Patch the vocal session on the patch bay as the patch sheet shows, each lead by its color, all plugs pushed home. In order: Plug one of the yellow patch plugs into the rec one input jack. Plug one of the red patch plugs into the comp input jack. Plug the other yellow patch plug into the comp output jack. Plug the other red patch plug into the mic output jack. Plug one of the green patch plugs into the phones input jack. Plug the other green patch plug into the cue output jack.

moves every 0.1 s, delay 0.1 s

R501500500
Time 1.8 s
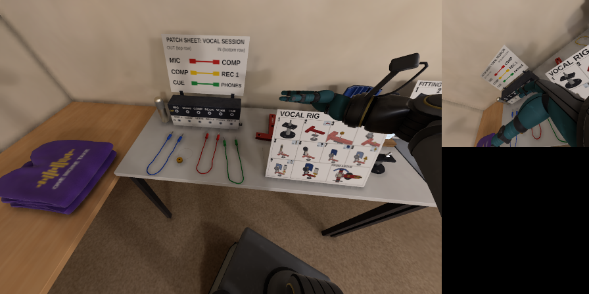C549 R539545328402502520519543588081t513490603i518589604m503590605e547547223 E531549

R501497500
R501492500e500492500
R501483501e500483500
R501475501e500476500
R501469500e500474501
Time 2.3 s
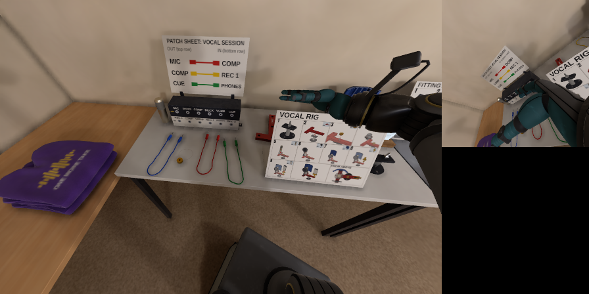C549 R539545328402502520519543588081t513490603i518589604m503590605e547547223 E531549

R501469500e500474501
R501472500e500474500
R501475501e500474500
R501475500e500474500
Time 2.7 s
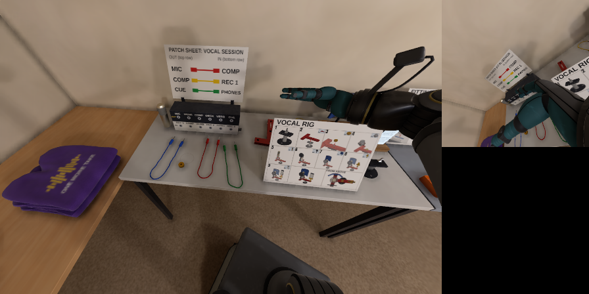C549 R539544328402502520519543588081t513490603i518589604m503590605e547547224 E531549

R501475500e500474500
R501475500e500474500
R501479501e500474499
R501487501e500481499
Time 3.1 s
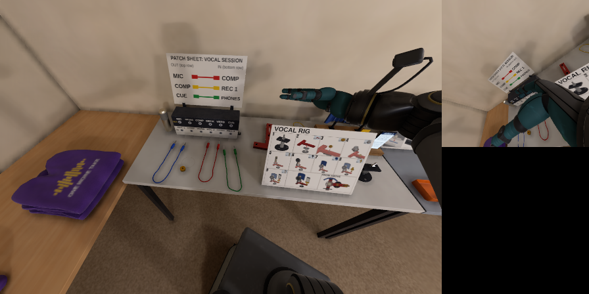C549 R539544328402502520519543588081t513490603i518589604m503590605e547547223 E531549

hold
R502499500
hold
hold
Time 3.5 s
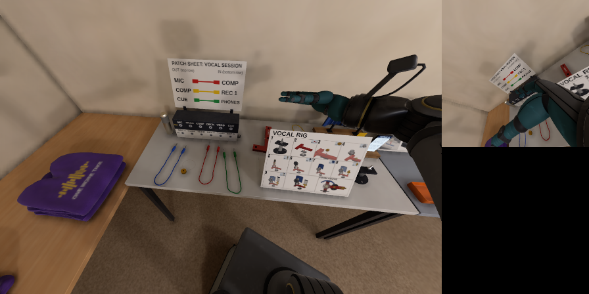C549 R539546328402502520519543588081t513490603i518589604m503590605e547547223 E531549

hold
hold
E490501
E465503
E431506
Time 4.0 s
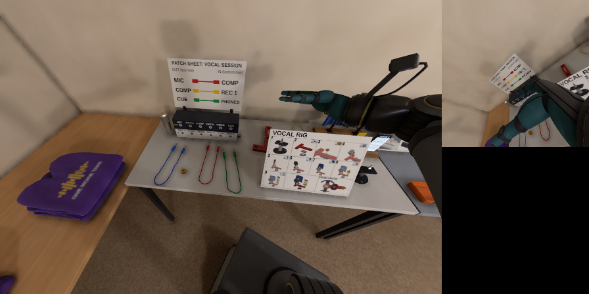C549 R538546328402502520519543588081t513490603i518589604m503590605e547547224 E531549

E402508
E388509
E394509
E420507
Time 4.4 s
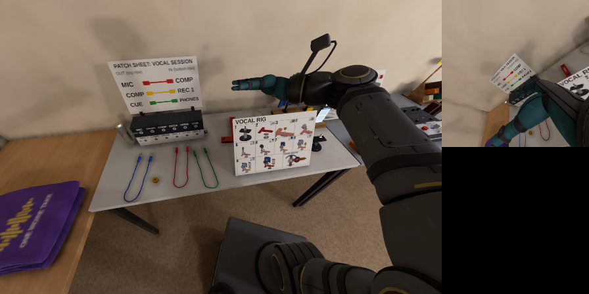C550 R503545336401502486488543589081t513490603i518589604m503590605e547547241 E511551

hold
hold
hold
hold
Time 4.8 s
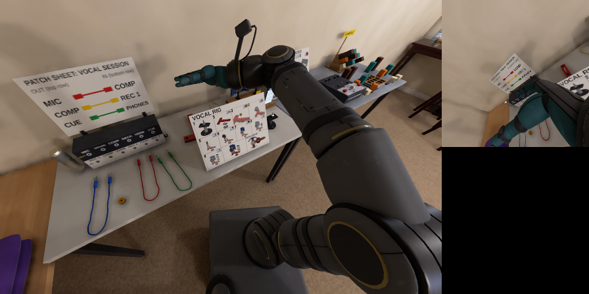C552 R475544334408502460465543583081t513490603i518589604m503590605e542546254 E496552

hold
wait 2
B502499503
B511495513
B523490527
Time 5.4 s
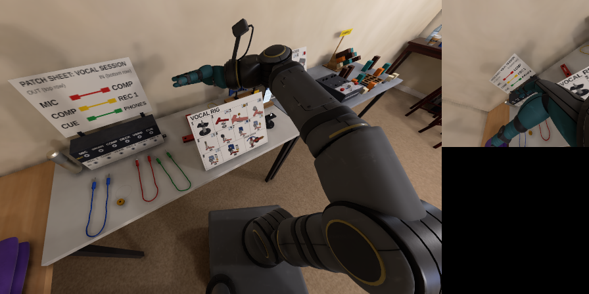C552 R474544334409502459464543583081t513490603i518589604m503590605e542546254 E495552

B536486542
B546482554
B554480563
B559478569
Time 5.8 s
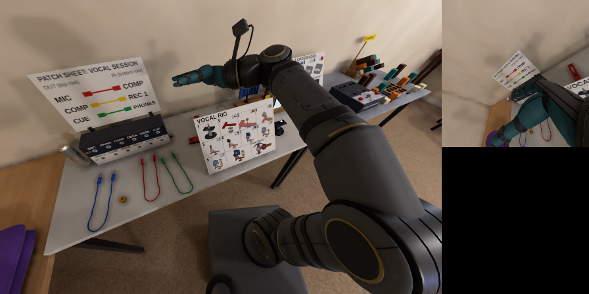C552 R474544334409502459464543583081t513490603i518589604m503590605e542546255 E495552

B560478570
R500500501 B557479567
B551481561
B543483551
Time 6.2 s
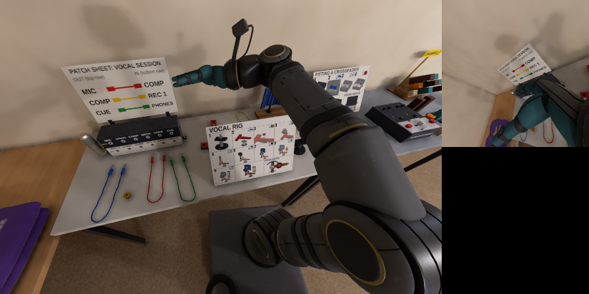C552 R474545334409502459464543583081t513490603i518589604m503590605e542546254 E495552

B532487538
B519492523
hold
hold
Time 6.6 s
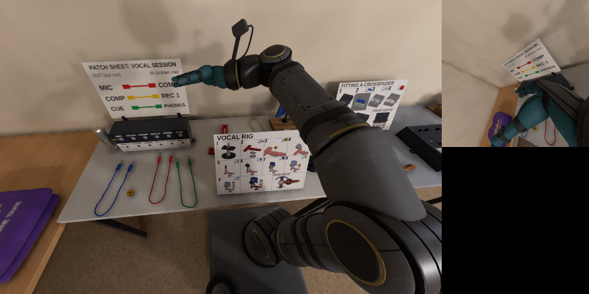C552 R474545334409502459464543583081t513490603i518589604m503590605e542546253 E495552

hold
hold
hold
hold
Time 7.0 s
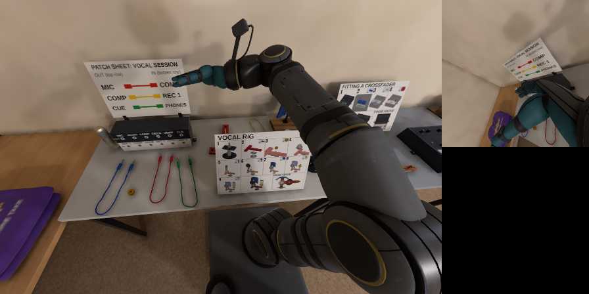C552 R474544334409502459464543583081t513490603i518589604m503590605e542546254 E495552

hold
R507500504501502498500
R514499509503504496500t500502501i500498501m500497500
R527499517507507493500t500508501i500492501m500492500
R539499525510510489500t500511501i500489501m500488500
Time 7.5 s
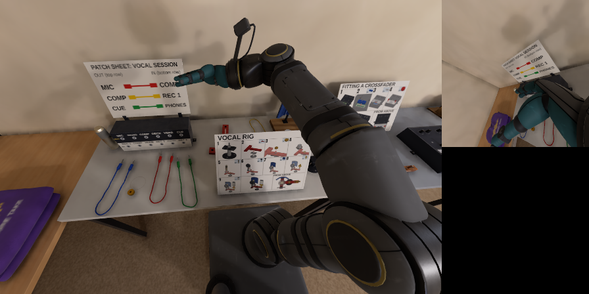C552 R475545334408504461466543583081t513490603i518589604m503590605e542546254 E495552

R551499532512514485500t500512500i500488500m500488500
R558500536513517482500t500512500i500489500m500488500
R561502538514519479500t500512500i500489500m500488500
R562505539513520476500t500514500i500488500m500488500
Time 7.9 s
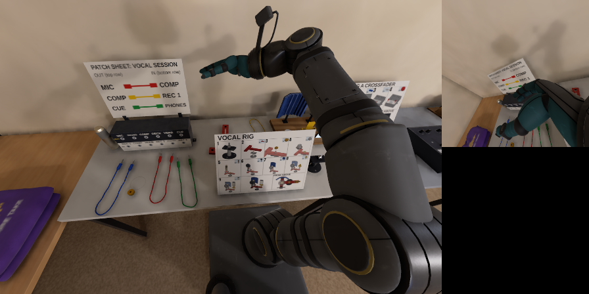C552 R492545345406524478487534593058t513504604i518574605m503575605e541546255 E495552

R561508539512521474500t500512500i500489500m500488500
R560512539511522472500t500510499i500495499m500497499
R558517538510523470500t500499500i500498500m500499500
R557523537509524469500t500501500i500498500m500498500
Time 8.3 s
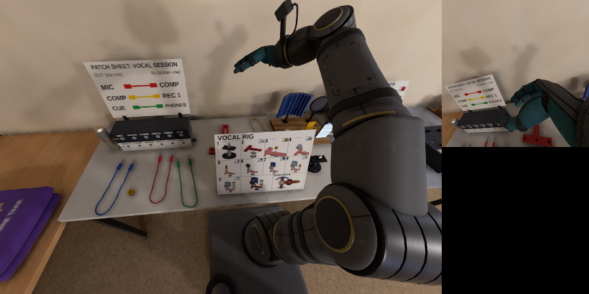C552 R514549360416554507520519596031t513518604i518561605m503562605e540546257 E495552

R554530535506525468500t501512497i500490498m500494499
R550537534504525468500t500501500i500498500m500498500
R545544532502526468500t501509498i500494499m500497499
R540551530499525470500t499495501i500504501m500501501
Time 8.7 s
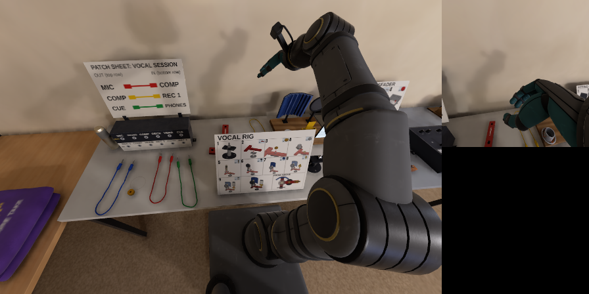C552 R535559373448579533551498586020t513524603i518556604m503559605e538545259 E495552

R534557527496524473500
R529563524493523477500
R525568521490522484500t500497501
R521571519486521490500
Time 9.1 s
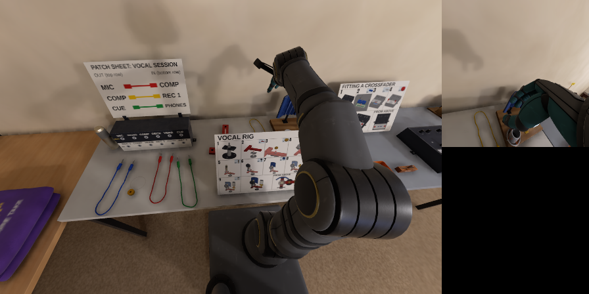C552 R550579383488592538570481569026t512520604i518559605m503560605e536545267 E495552

R518574517483520498500
R515576514480519503500
R513576511480519506500
R510576509481518508500
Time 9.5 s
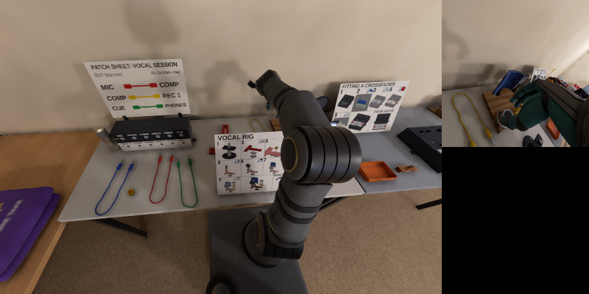C552 R558605388501598520584488552028t513519605i518559605m503560605e536549286 E495552

R508573507483516508500
R506569505485514507500
R505563504487512506500
R503557503489510505500
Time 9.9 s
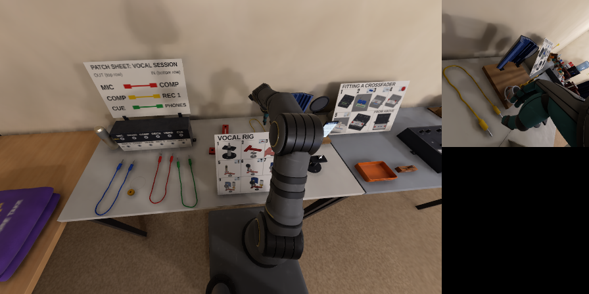C552 R561632390494600498594507534028t513519605i518559605m503560605e538560305 E495552

R502550502491509504500
R501543501492507503500
R501531501494505502500
R501521501496503502500
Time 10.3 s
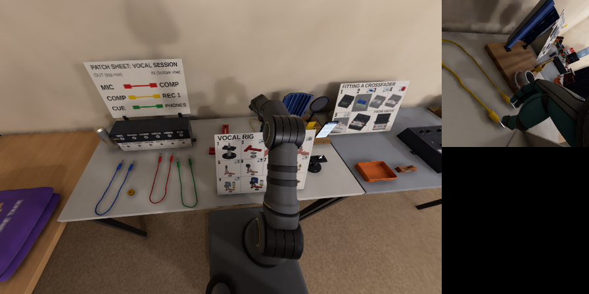C552 R561651390487598486597515521028t513519605i518559605m503560605e539571316 E495552

R501510500
hold
hold
hold
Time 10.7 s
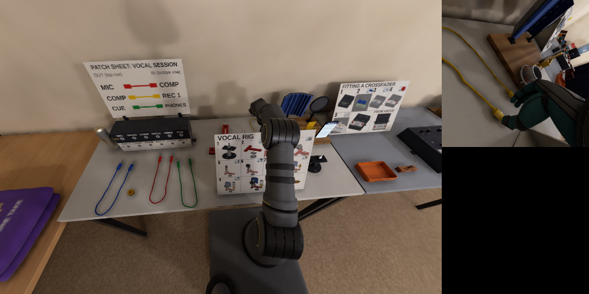C552 R561657391485597483597518518028t513519605i518559605m503560605e540576319 E495552

hold
R500500500
R500502499
R501506498
R502512496499499501500
R503519493499498502500
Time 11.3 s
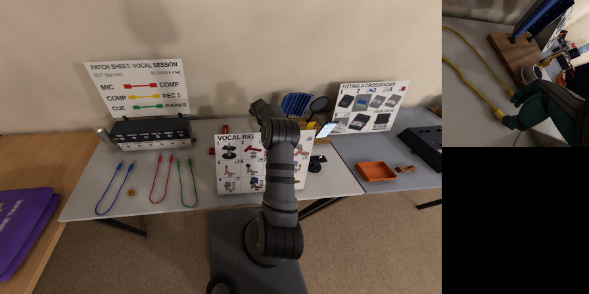C552 R561658390485597483597518518028t513519605i518559605m503560605e540576319 E495552

R503521492499497502500
R502519493499498502500
R501512496499498501500
R501506498
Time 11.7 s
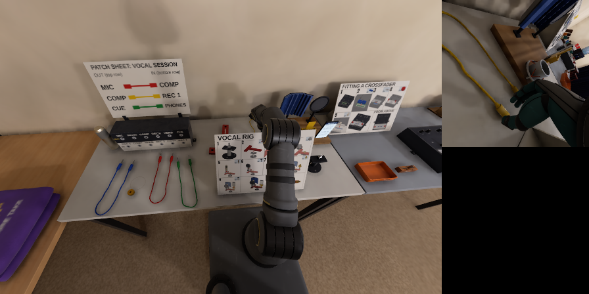C552 R562664388484597481596520520028t513519605i518559605m503560605e541576319 E495552

hold
hold
hold
R500501500t500503500i500498500m500498500
R500504500t500505499m500498499
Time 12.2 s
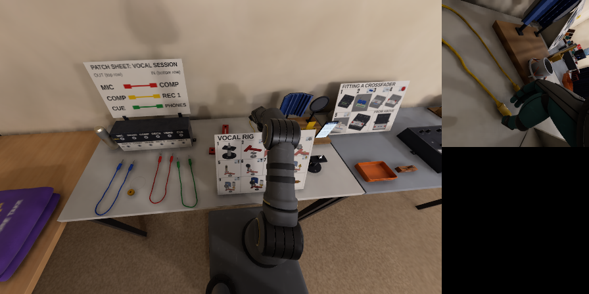C552 R562666387484597480596521521028t513519605i518559605m503560605e541577320 E495552

R501507500t500502500m500498500
R501510500
R501512500
R501513500
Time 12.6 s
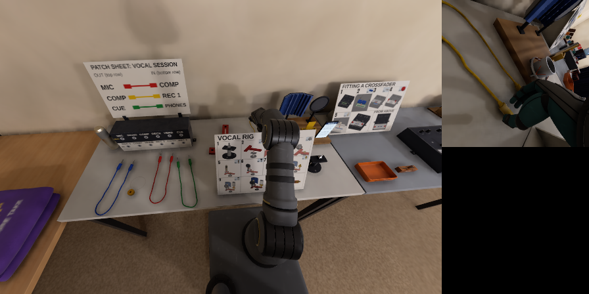C552 R562668387483597480596521521023t513522604i518557605m503558605e541578320 E495552

R501511499
R500508499
hold
R498507499t500503500i500501501m500497500
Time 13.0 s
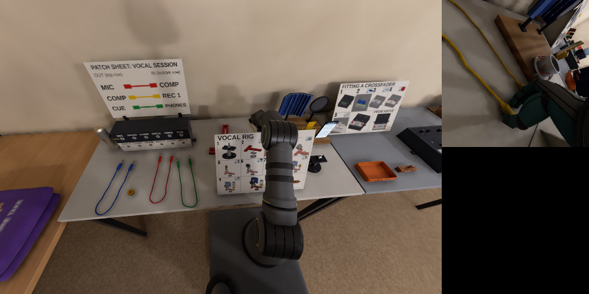C552 R563671388484597481596520521022t513521605i518555604m503557605e541579321 E495552

Rt500505500i500499501m500495500
Rt500505500m500494500
Rt500500499i500499501m500494500
Rt500498500i500498501
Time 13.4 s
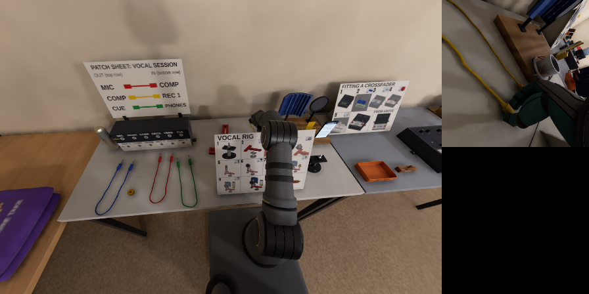C552 R563671388484597481596519521016t513525605i517553604m503553606e541580321 E495552

hold
Ri500498501
Rt500504499i500501500m500498499
Rt501511497i500498499m500497498
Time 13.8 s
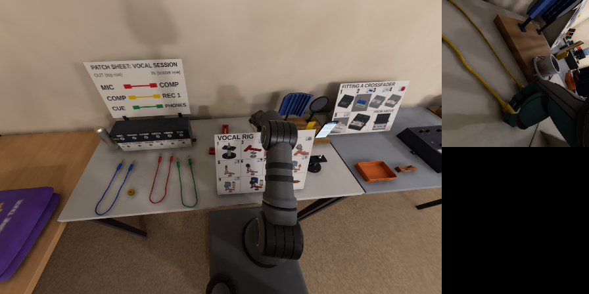C552 R563671388484597481596519521014t512523605i517550604m503549606e541580321 E495552

Rt502516495i500495498m500494498
R497505499499500501500t502516495i500493498m500494498
R497502499t501514496i500494499
R497498499m501494497
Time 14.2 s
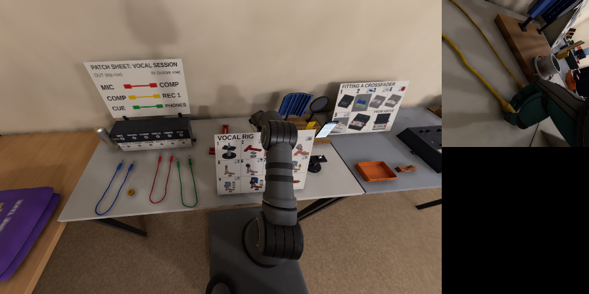C552 R563671388484597481596520521010t513526604i517549604m503549605e541580321 E495552

R498490499
R499482500i500493497
R500475500t501511497i500494498
R500475500t500508498i500496498m500495498
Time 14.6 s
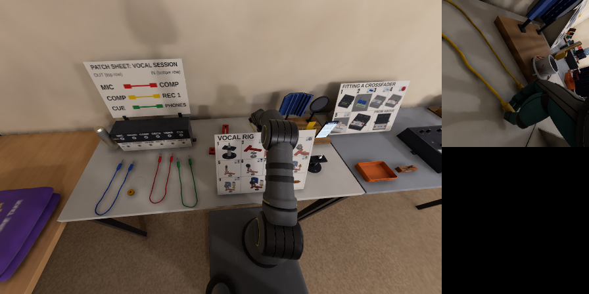C552 R562669387484597481596520521010t513527604i517549605m504549605e541578320 E495552

R500480500
R501486500
R501492500
hold
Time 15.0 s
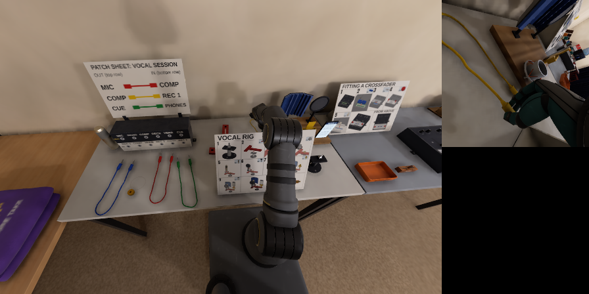C552 R562661387483597481596521521010t513526604i518549604m504548605e541575318 E495552

R500499500
hold
hold
hold
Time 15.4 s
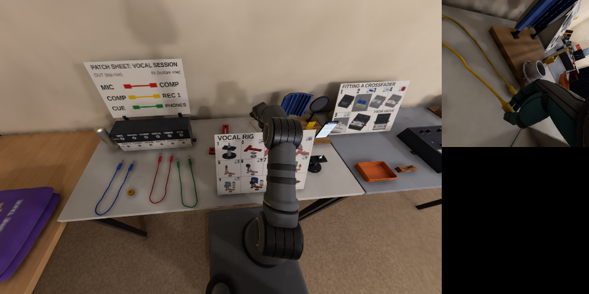C552 R562660387483597480596521521010t513526604i518549604m504548605e541574318 E495552

hold
R501499500
R500496500499500500500
R500491501499499500500
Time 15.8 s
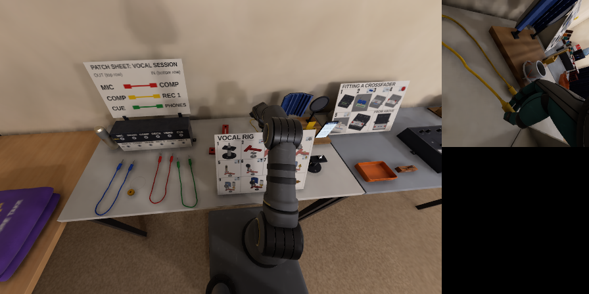C552 R562660387483597480596521521010t513526604i518549604m504548605e541574318 E495552

R500482503497496499500
R500473504496493498500e502496497
R499462505494488497500e501494495
R499455506493484496500e500492494
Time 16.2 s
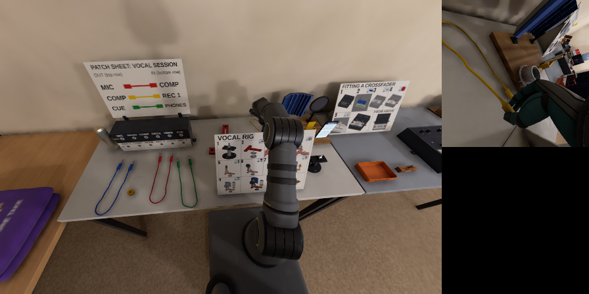C552 R562653388486596476595520526010t513526604i518549604m504548605e541573317 E495552

R498450507492479495500
R498448507492477494500
R498447506491475493500
R498447505491474492500
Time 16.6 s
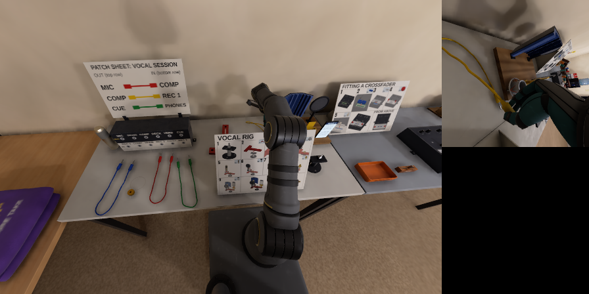C552 R562635390500594465586518547010t513526604i518549604m504548605e540570315 E495552

R497447505492473491500
R497447504493473491500
R497447503493473490500
R498447502494473489500
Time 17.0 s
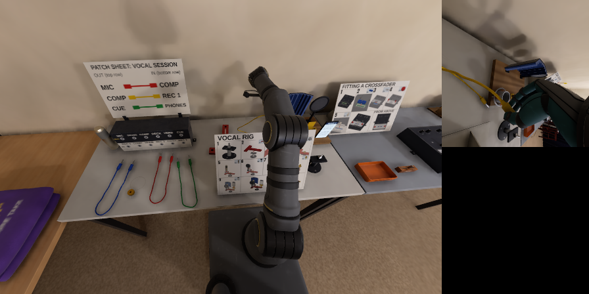C552 R562616392523589460568515572010t513526604i518549604m504548605e538567312 E495552

R499447502495473488500t500510497i500495499m500494498
R498447501496473488500
R498447500497474488500
R498447499498474488500
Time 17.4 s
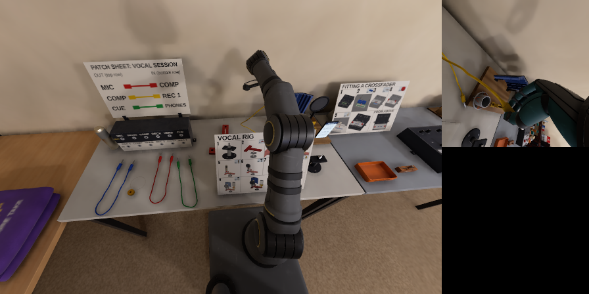C552 R562597392548581467542512590010t513526604i518549604m504548606e536561307 E495552

R499448498499473487500
R500448498500473487500
R500448497501473486500
R500447496502474486500
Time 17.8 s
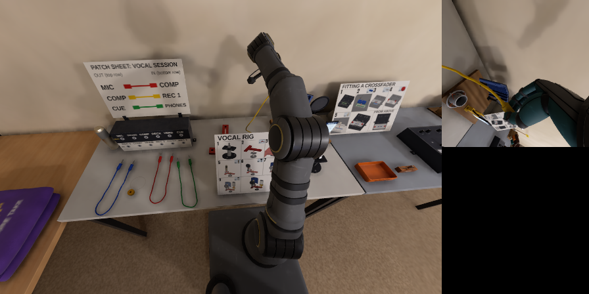C552 R562578392569571485512509599010t513526604i518549605m504548606e536555298 E495552

R500448495503473487500t500512497i499494498m500494497
R500448494504473487500t500510497i499495498m500495497
R501448494505473488500t500511497m500494497
R502448493506473488500t500513496i500494497
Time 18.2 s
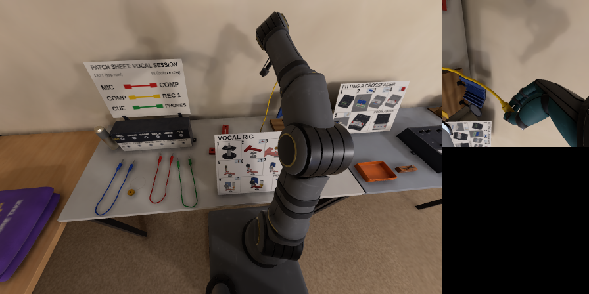C552 R562558392580558513480506598010t513526604i517549604m504548605e537549287 E495552

R502448493507473488500t500514495i500493497m500494497
R503448493509473489500t500515495i500492497
R503449493509474490500m500493497
R504451493510475490500
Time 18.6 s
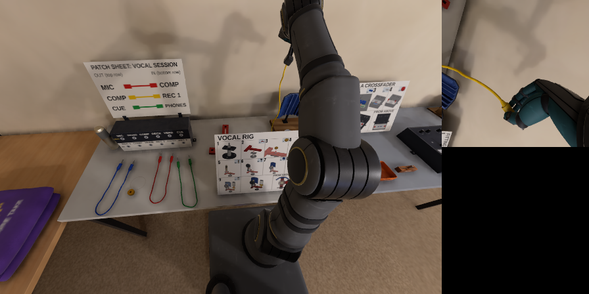C552 R562539390578544545449502586009t513526604i517549604m503548605e537546277 E495552

R503457494509478491500
R503464496508481493500
R502474498506486495500
R502483499504490497500t499513496i500493498
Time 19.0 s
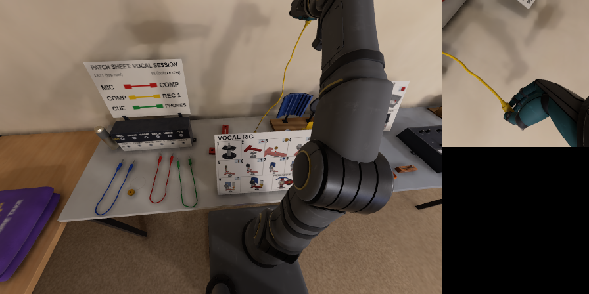C552 R563524388567531568429500570009t513526604i517548604m503547605e537546273 E495552

R501491500t499510497i500495499m501495498
hold
Ri500495498
hold
